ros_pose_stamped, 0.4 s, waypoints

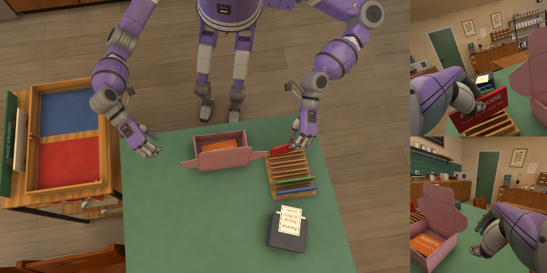R 604 -126 1014, -5 54 -84, 84 48 26, 30, tips 15 24 125, 21 69 125, 4 69 125, -12 70 122. L 499 329 978, 45 -22 -86, -87 -32 -38, 3, tips 16 -37 124, 20 -57 125, 5 -54 125, -12 -51 121. Base. Camera 888 125 2005, -33 -9 -94, -20 98 -2
right_pose: {position: {x: 0.6040, y: -0.1260, z: 1.0143}, orientation: {x: -0.452, y: -0.845, z: -0.237, w: 0.157}}
right_gripper: {position: 0.0299}
right_thumb: {thumb_x: 0.0147, thumb_y: 0.0243, thumb_z: 0.1245}
right_index: {index_x: 0.0209, index_y: 0.0692, index_z: 0.1254}
right_middle: {middle_x: 0.0041, middle_y: 0.0691, middle_z: 0.1253}
right_ring: {ring_x: -0.0124, ring_y: 0.0699, ring_z: 0.1217}
left_pose: {position: {x: 0.4990, y: 0.3294, z: 0.9779}, orientation: {x: -0.770, y: 0.582, z: -0.255, w: 0.052}}
left_gripper: {position: 0.0030}
left_thumb: {thumb_x: 0.0158, thumb_y: -0.0372, thumb_z: 0.1244}
left_index: {index_x: 0.0203, index_y: -0.0566, index_z: 0.1254}
left_middle: {middle_x: 0.0045, middle_y: -0.0538, middle_z: 0.1252}
left_ring: {ring_x: -0.0123, ring_y: -0.0508, ring_z: 0.1212}
base: {forward: 0.0000, left: 0.0000, turn_left: 0.000}

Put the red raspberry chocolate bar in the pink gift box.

right_pose: {position: {x: 0.6040, y: -0.1256, z: 1.0140}, orientation: {x: -0.452, y: -0.845, z: -0.236, w: 0.157}}
right_gripper: {position: 0.0297}
right_thumb: {thumb_x: 0.0147, thumb_y: 0.0240, thumb_z: 0.1243}
right_index: {index_x: 0.0209, index_y: 0.0680, index_z: 0.1251}
right_middle: {middle_x: 0.0041, middle_y: 0.0683, middle_z: 0.1248}
right_ring: {ring_x: -0.0124, ring_y: 0.0700, ring_z: 0.1217}
left_pose: {position: {x: 0.4879, y: 0.2352, z: 0.9879}, orientation: {x: -0.784, y: 0.583, z: -0.212, w: -0.024}}
left_gripper: {position: 0.0000}
left_thumb: {thumb_x: 0.0165, thumb_y: -0.0549, thumb_z: 0.1179}
left_index: {index_x: 0.0202, index_y: -0.0466, index_z: 0.1215}
left_middle: {middle_x: 0.0047, middle_y: -0.0500, middle_z: 0.1235}
left_ring: {ring_x: -0.0123, ring_y: -0.0499, ring_z: 0.1203}
base: {forward: 0.0001, left: -0.0003, turn_left: 0.000}
